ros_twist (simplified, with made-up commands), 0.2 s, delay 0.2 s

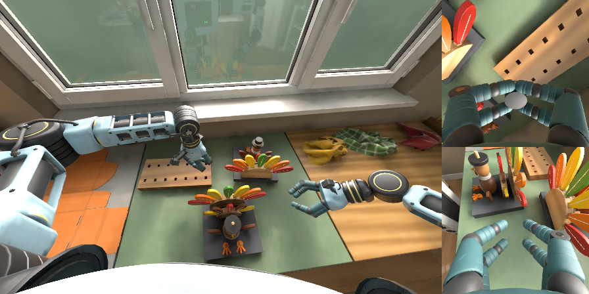R 323 -231 134, 2 73 -68, 100 -1 2, 23, tips 19 -20 131, 19 20 131, -19 20 131, -19 -20 131. L 431 130 138, 1 0 -100, 54 84 1, 0, tips 19 7 105, 19 -8 106, -19 -11 108, -19 11 108. Base. Camera 128 6 632, 62 6 -78, 9 -100 0

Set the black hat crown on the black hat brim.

right_twist: {linear: {x: 0.000, y: 0.000, z: 0.000}, angular: {x: 0.00, y: 0.00, z: 0.00}}
right_gripper: {position: 0.023}
right_thumb: {thumb_x: 0.000, thumb_y: 0.000, thumb_z: 0.000}
right_index: {index_x: 0.000, index_y: 0.000, index_z: 0.000}
right_middle: {middle_x: 0.000, middle_y: 0.000, middle_z: 0.000}
right_ring: {ring_x: 0.000, ring_y: 0.000, ring_z: 0.000}
left_twist: {linear: {x: -0.199, y: -0.150, z: 0.119}, angular: {x: 0.00, y: -0.02, z: -0.39}}
left_gripper: {position: 0.000}
left_thumb: {thumb_x: 0.000, thumb_y: 0.000, thumb_z: 0.000}
left_index: {index_x: 0.000, index_y: 0.000, index_z: 0.000}
left_middle: {middle_x: 0.000, middle_y: 0.000, middle_z: 0.000}
left_ring: {ring_x: 0.000, ring_y: 0.000, ring_z: 0.000}
cmd_vel: {linear: {x: 0.000, y: 0.000}, angular: {z: 0.00}}
